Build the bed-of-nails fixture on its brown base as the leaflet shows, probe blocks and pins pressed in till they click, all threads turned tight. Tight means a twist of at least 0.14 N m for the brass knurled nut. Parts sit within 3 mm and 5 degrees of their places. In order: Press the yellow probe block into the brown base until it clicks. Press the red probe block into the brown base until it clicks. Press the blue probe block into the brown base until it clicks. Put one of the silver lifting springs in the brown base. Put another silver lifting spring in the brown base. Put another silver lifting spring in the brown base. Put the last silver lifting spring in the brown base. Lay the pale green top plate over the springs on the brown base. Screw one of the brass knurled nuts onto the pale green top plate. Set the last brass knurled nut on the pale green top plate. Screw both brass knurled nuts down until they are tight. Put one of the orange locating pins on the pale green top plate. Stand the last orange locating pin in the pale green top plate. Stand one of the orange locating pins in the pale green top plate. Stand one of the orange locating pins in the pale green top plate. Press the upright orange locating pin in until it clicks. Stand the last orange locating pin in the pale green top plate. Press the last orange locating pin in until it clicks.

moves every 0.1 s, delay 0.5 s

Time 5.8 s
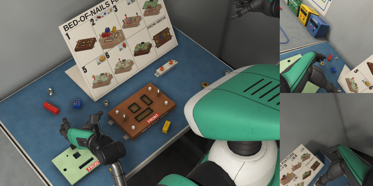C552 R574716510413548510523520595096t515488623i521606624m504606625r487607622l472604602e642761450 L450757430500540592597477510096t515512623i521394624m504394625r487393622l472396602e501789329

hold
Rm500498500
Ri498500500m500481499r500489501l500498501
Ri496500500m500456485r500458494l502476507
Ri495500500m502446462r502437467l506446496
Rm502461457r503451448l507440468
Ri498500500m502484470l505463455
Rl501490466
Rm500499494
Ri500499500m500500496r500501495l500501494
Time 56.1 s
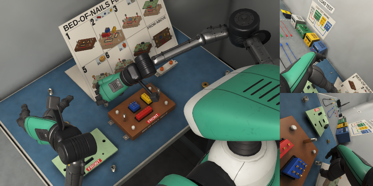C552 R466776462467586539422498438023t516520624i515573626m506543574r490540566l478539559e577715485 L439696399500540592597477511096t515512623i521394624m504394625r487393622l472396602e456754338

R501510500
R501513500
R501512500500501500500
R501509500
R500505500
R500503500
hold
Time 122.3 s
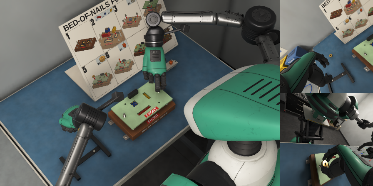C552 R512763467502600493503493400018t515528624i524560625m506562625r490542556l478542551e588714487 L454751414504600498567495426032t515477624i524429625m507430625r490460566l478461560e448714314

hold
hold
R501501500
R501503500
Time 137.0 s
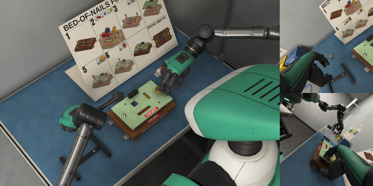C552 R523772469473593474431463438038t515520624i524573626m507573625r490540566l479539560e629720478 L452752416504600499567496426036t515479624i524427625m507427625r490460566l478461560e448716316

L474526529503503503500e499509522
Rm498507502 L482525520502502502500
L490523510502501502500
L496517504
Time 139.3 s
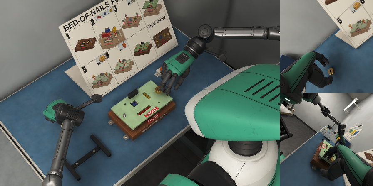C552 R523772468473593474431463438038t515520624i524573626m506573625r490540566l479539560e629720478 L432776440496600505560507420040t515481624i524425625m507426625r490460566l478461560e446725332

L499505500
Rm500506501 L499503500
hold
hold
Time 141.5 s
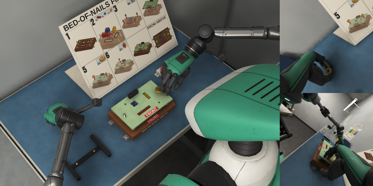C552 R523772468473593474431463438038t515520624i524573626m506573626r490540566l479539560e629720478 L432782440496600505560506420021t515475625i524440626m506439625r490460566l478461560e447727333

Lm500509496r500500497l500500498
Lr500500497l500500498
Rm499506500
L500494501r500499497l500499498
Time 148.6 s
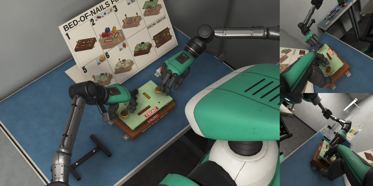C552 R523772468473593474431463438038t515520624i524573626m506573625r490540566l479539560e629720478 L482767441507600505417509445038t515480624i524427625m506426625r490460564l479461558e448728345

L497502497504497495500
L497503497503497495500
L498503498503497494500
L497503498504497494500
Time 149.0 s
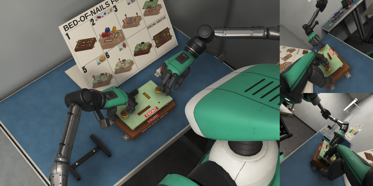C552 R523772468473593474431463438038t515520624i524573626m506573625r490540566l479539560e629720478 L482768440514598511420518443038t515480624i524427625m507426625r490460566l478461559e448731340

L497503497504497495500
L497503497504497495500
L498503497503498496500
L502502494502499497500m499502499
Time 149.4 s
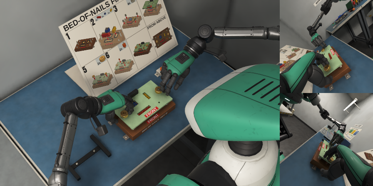C552 R523772468473593474431463438038t515520624i524573626m506573625r490540566l479539560e629720478 L481769439521596517424527440038t515480624i524427625m507426625r490460566l478461559e448735336

L505501490
L505501487m500504499
L502501485m501506499
Rm499506501 L495500486m501507498
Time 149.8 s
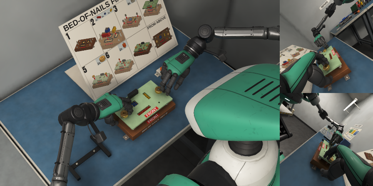C552 R523772468473593474431463438038t515520624i524573626m506573626r490540566l479539560e629720478 L481770439528593524430536439040t515480624i524425625m507425626r490460566l478461559e449737332

L489500489m500509498e499495491
L485500495
L483501501m499509498
L483501508
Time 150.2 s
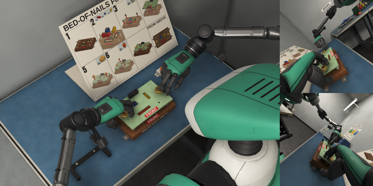C552 R523772468473593474431463438038t515520624i524573626m507574626r490540566l479539560e629720478 L483770435529592525431538439041t515480624i524427625m506422626r490460566l478461559e449738327

L484501513
L486502515m497499501
Rm499507501 L490503514m498496502
L493502515m499495502
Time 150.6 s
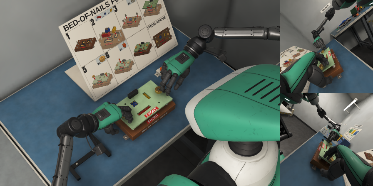C552 R523772468473593474431463438038t515520624i524573626m506573625r490540566l479539560e629721478 L480770431530592525430538440038t515480624i524427625m508427625r490460566l478461559e449737324

L498501516i499495501m500495501
L504501515i499492502m501496501
L510501512i500490502m501498500
L515502507i501488502
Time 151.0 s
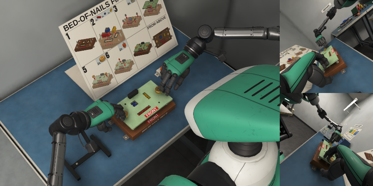C552 R523772468473593474431463438038t515520624i524573626m507573625r490540566l479539560e629721478 L475770434530592525430539440033t515480624i524430624m506432624r490460566l478461559e449738329

L518502500i502487502
Rm498507502 L517501493i502488501
L513500489i502496500e499495490
L509499489i501502499
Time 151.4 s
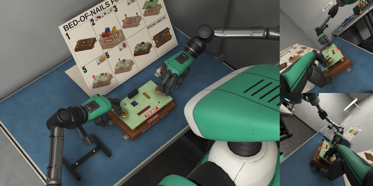C552 R523772468473593474431463438038t515520624i524573626m507573625r490540566l479539560e629721478 L473770440529592525431539439034t515480624i522434624m506427625r490460566l478461559e449738334

Rm498505501 L508500489i501506499
L506501487i500506499
L502500485i500504500m501505499
Rm498504501 L495500486
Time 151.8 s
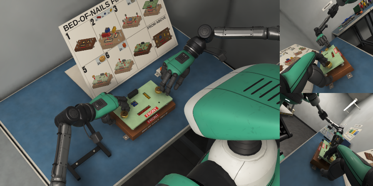C552 R523772468473593474431463438039t515520624i524573626m507575625r490540566l479539560e629721478 L480770439529592525431538439041t515480624i523420626m506427625r490460566l478461559e449738332

L489501489m500507498
L485501496m499507498
L483501502
L484501508m498505499
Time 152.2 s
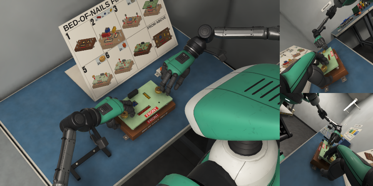C552 R523772468473593474431463438039t515520624i524573626m506575625r490540566l479539560e629720478 L483770435529592525431538439041t515480624i524426625m506422626r490460566l478461559e449737327

Rm499505501 L483501512m498506499
L482501516m496506499
Rm500504501 L484502519m496500500
Rm500505502 L493503517m497497501
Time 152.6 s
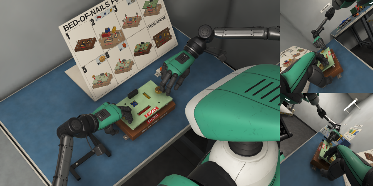C552 R523772468473593474431463438038t515520624i524573626m506574625r490540566l479539560e629720478 L480770431530592525430538440039t515480624i524427625m508426625r490460566l478461559e449737324

L498501516i499495501m499496501
L504501515i500492501m501496501
L509501513i500490501
L515501507i501488502m501498501e499497505
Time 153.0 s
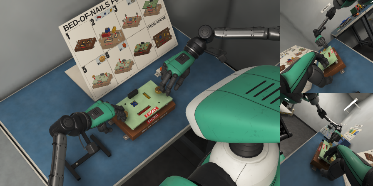C552 R523772468473593474431463438038t515520624i524573626m506573625r490540566l479539560e629720478 L475770434530592525430539440034t515480624i524430625m507433624r490460566l478461559e449738329

L518501500i502486502
Rm498505501 L517501493i502488501
L513501489i502495500
L506500493i501502500
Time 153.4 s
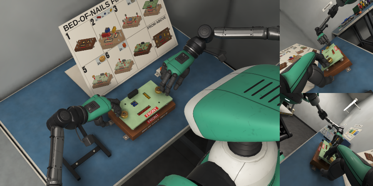C552 R523772468473593474431463438038t515520624i524573626m507573625r490540566l479539560e629720478 L473770440529592525431539439033t515480624i522435624m506428625r490460566l478461559e449738334

Li501506500
Rm498503501 Li500506500m500502499
Li500504500m500503499
Lm500503499
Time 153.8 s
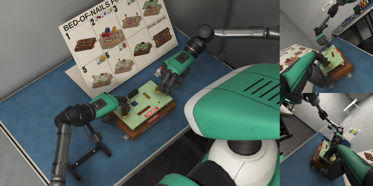C552 R523772468473593474431463438039t515520624i524573626m507575626r490540566l479539560e629720479 L480770440529592525431538439041t515480624i523420626m507427626r490460566l478461559e449738332

Li500503499
Li499503499
Rm498502501 Lm501504498
L499500499
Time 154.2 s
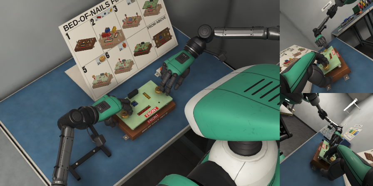C552 R523772468473593474431463438038t515520624i524573626m506574626r490540566l479539560e629720478 L481770438529592525431538439040t515480624i524426626m506425626r490460566l478461559e449738331

L502500495
L504500490i500503500m501504499
L504500487i500502500
L501500486i500499500m501507498
L495500487m500508498
Rm499502500 L490501490m499509498
Rm499502500 L486501495
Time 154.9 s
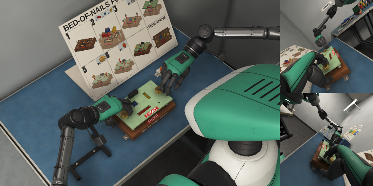C552 R523772468473593474431463438038t515520624i524573626m506574626r490540566l479539560e629720478 L482771437529592525431538439039t515480624i523427625m506424625r490460566l478461559e449738330

L484501501
L484500507m498504499
L485501511m498502500
L487502513m498497501
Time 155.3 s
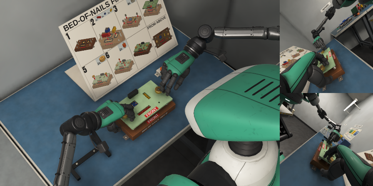C552 R523772468473593474431463438038t515520624i524573626m506574626r490540566l479539560e629720478 L483770432529592525430538439038t515480624i523427625m508426625r490460566l478461559e449737324

L490503514m499495502
L492502515m499493502e498498515
L495501516i500496501m500496501
L500502516i500493502m501497501
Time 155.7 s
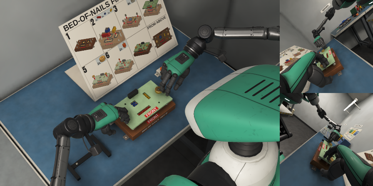C552 R523772468473593474431463438038t515520624i524573626m506573625r490540566l479539560e629720478 L477770432529592525430539440034t515480624i523427625m507434623r490460566l478461559e449738326

Rm499503502 L507501515i500491502
Rm499504502 L512501510i501488502
L515502506i501482503
L518503500i503479503
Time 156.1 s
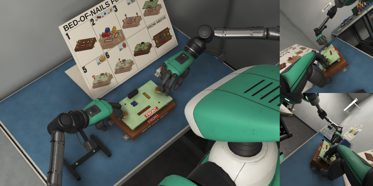C552 R523772468473593474431463438038t515520624i524573626m506573625r490540566l479539560e629721478 L473770436530592525430539439034t515480624i523433624m505429625r490460566l478461559e449737331

L520503494i503477503
Rm498505501 L521502489i504478502
L516500486
L508501487i501506500
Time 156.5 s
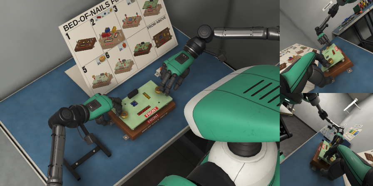C552 R523772468473593474431463438037t515520624i524573626m507572625r490540566l479539560e629721478 L474770441529592526431539439032t515480624i521439623m506427625r490460566l478461559e449738334

L504501487i500511500
Rm498502501 L499500487i499511499m500505498
Rm498502501 L495500488m500507498
L489500491m500508498
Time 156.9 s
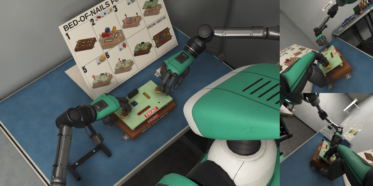C552 R523772468473593474431463438039t515520624i524573626m507575626r490540566l479539560e629721479 L481770438529592525431538439045t515480624i524415626m506425626r490460566l478461559e449738330

L485500496m499508498
Rm499502501 L483500503m499507498e499496503
Rm499502501 L484501508m498505498
L483501513m498505499
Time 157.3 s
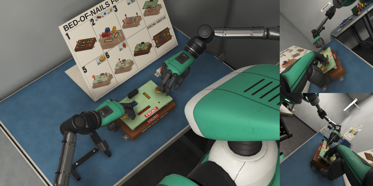C552 R523772468473593474431463438039t515520624i524573626m506574626r490540566l479539560e629721478 L483771433529592525430538439041t515480624i524426625m507422626r490460566l478461559e449738325

L486502515m498500501
L490502515m498497502
L492500515m499496502
L493492513499497501500i498496501m500496501
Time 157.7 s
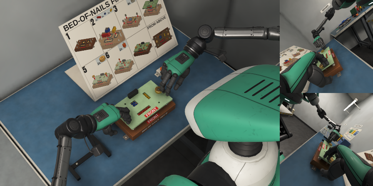C552 R523772468473593474431463438038t515520624i524573626m506573626r490540566l479539560e629720478 L479771431530592524430538440037t515480624i523427625m509428624r490460566l478461559e449737325

L496484511498494501500m501496501
Rm499504500 L503485506497490501500i499493501
L505493503496486502500
L504498501495485502500i500499500
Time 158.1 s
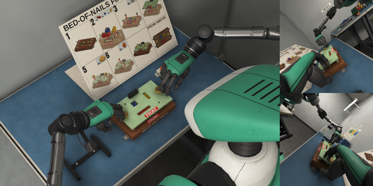C552 R523771468473593474431463438038t515520624i524573626m506572626r490540566l479539560e629720478 L475770434530592524430539440034t515480624i526431624m505431624r490460566l478461559e449738330

L504498502495485501500i501501500
L504498502495484501500i501502500e498485493
L505498502495484502500
L505498502495485502500
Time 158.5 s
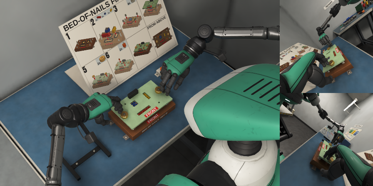C552 R523772468473593474431463438038t515520624i524573626m507574625r490540566l479539560e629720479 L474766438526594524436535432038t515480624i523426625m506427625r490460566l478461559e448734329

Rm499502501 L505499502495485501500
L505499503496485501500
Rm499502502 L506498503495485501500
L506498503495485501500
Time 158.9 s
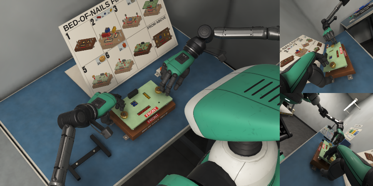C552 R523772468473593474431463438038t515520624i524573626m506574625r490540566l479539560e629720478 L476765438518596522453528416038t515480624i524426625m506427626r490460566l478461559e447728326

L505499502495484502500
Rm498503501 L505499502495484502500
L505499503495485501500e499492514
L505499503495485501500
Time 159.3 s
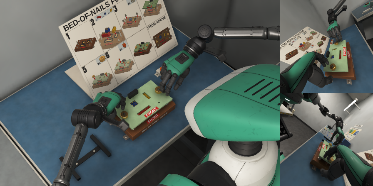C552 R523772468473593474431463438038t515520624i524573626m507573625r490540566l479539560e629720478 L478765439511598518472521406038t515480624i524427625m506427626r490460566l478461559e447724327

L505499503495485501500
L504499503495486501500
L503501503496488502500
L501504502498492501500
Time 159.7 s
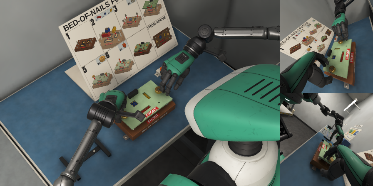C552 R523772468473593474431463438038t515520624i524573626m506573626r490540566l479539560e629720478 L481764440504599513494513401038t515480624i524427625m506427626r490460566l478461559e446721331

Rm498502500 L500507501499497500500
L499506500
L499504500
hold
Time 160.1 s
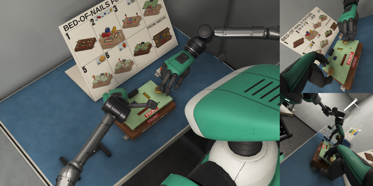C552 R523772468473593474431463438038t515520624i524573626m506573626r490540566l479539560e629720478 L482764440500600507515506401038t515480624i524427625m506427626r490460566l478461559e446720338

Rm499503501
hold
hold
hold
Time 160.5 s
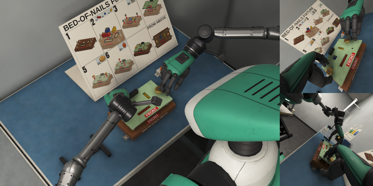C552 R523772468473593474431463437038t515520624i524573626m506573625r490540566l479539560e629720478 L483766441500600505520505402038t515480624i524427625m506427626r490460566l478461559e446720339

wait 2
L499504501t500495500i500505500m500505500
L499508501499499500500
Lt500495500i500505500m500506500
L499503500t500496500i500505500m500506500
Lt500496500i500505500m500506500
Lt500496500i500505500m500506500
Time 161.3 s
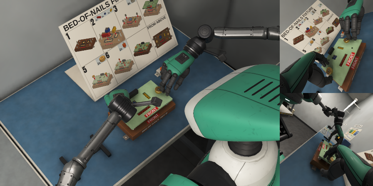C552 R523772468473593474431463438038t515520624i524573626m506573625r490540566l479539560e629720478 L483767441499600505520505402036t515479624i524428625m506428626r490460566l478461559e446721339

Lt500495500i500505500m500503500
Lt500495500i499500500m500500499
Lt500495499i499503499m500504498
L499502501500502500500t501486496i499508498m500509497r500500498l501500498
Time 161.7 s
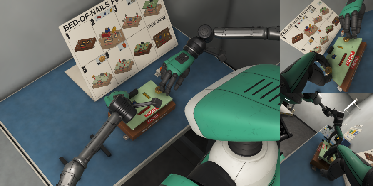C552 R523772468473593474431463438038t515520624i524573626m506573625r490540566l479539560e629720478 L483768441499600504521504402023t515474624i524435625m506436626r490460566l478461559e446721340

Rm498502501 L499501501500508500500t502478492i498513496m499513495r500500497
L499501500500514500500t502476492m499512495r500500497l501500497
L499501500500518500500t501475491i498513495m500513494r500500497
L499501501500519500500t500476491i498514495m500512495r500500497l501500498e499497493
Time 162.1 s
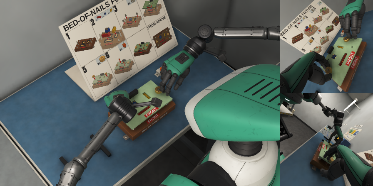C552 R523772468473593474431463438038t515520624i524573626m506573625r490540566l479539560e629720478 L483768441499600504521504402020t515472625i524436626m506437626r490460566l478461559e446721340

L500501501500519500500r500500497l500500498
L500501501500518500500t496476491r500500497l500500498
Rm499503501 L500501501501518499500
L500501501501519499500t495476491m500509496r500499498l500499498
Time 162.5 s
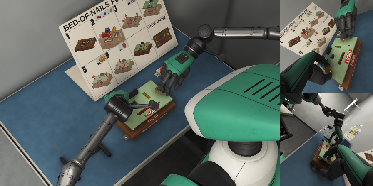C552 R523772468473593474431463438038t515520624i524573626m506573625r490540566l479539560e629720478 L482768441500600504503504400017t518470624i523437626m506439625r490460562l479461556e446721338

L501501500500519500500
L502501500500519500500
L502501500500519500500t494476492i499516495m501507497r499499498l500499498
L502501500500519499500
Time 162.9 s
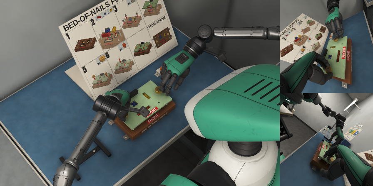C552 R523772468473593474431463437038t515520624i524573626m506573625r490540566l479539560e629720478 L482768441501600504477504403016t519470624i523436626m505441625r490460559l479461554e446721336

L502501500499519499500
L503501500499520500500t493476491r500498499l500499500e501502512
L503501500499520500500
Rm498503501 L503501499499520500500
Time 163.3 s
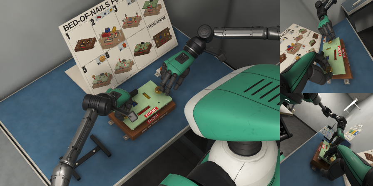C552 R523772468473593474431463438038t515520624i524573626m507573625r490540566l479539560e629720478 L482768441502600504451505413016t519470624i524436626m505443624r490459557l479459552e446723338

Rm498503501 L503501498499519500500t504479493i496518494m500506498
L503500497499518500500t509482494i496519493
L502500495499512499500t511485495i497514495m500506497
Rm497502501
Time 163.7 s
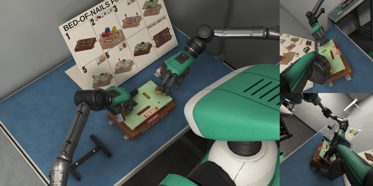C552 R523772468473593474431463438038t515520624i524573626m507573625r490540566l479539560e629721478 L482768442504600504430505429011t510467623i525436626m506444624r490457556l478458551e447725343

hold
Rm497501501
hold
hold
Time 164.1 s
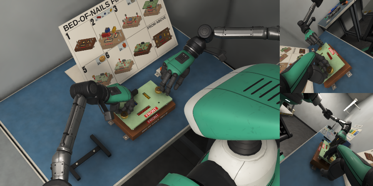C552 R523772468473593474432463437039t515520624i524573626m507574625r490540566l479539560e629721478 L482768442505600503415506447003t506461621i523438626m506448623r490457556l478458551e448727348

R498489504 Lt510487495i499512496m499502498r500500501
R500476508m498501500 Lt509499500i500503499m500493501r500500503l501502503
R505470520 Lt509514503i501493500m500482503r500502507l501502506
R513472532m501500499 Lt508518503i500490500m501480503r500503508l501502507
R518476541m502499500 L502498496t509518502i500490499m500486501r500502506
R520481546 L501494499500500501500i500495500r500501503l500501503
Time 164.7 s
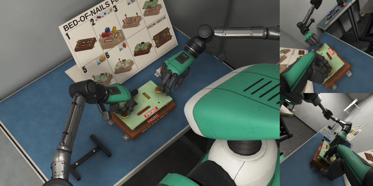C552 R523772468473593474432463437038t515520624i524573626m506574626r490540566l479539560e629720478 L482768442505600503415506447003t506461621i523438626m506448623r490457556l478458551e448727348

R519485546m501499500 L500489501t501503500r500500502
R517486543 L500485501t499499500i500501500
R513488534e491495505 L502481502499497500500
R509491523 L505480504499494500500
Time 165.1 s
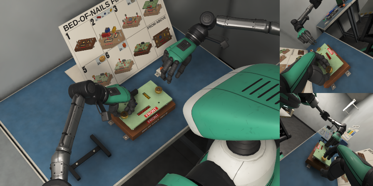C552 R526760479473593474431463438039t515520624i524573626m505574625r490540566l479539560e630719478 L483768441506600502415506448031t514475624i524429626m506430626r490460564l479460558e448727348

R505495512 L510486509500489500500
L515494513500484500500e500490502
L518499515500482500500
L518499515501481500500
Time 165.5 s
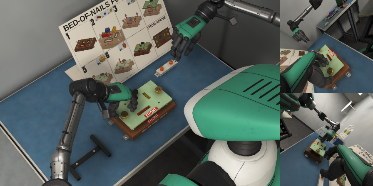C552 R534754498473593474431463438038t515520624i524573626m506574625r490540566l479539560e628718479 L483763441505600502415505448039t516481624i524427625m506427625r490460566l478461560e448724349

L518500515501481500500
L518499515501481500500
L518499515500481500500
L518499515500481500500
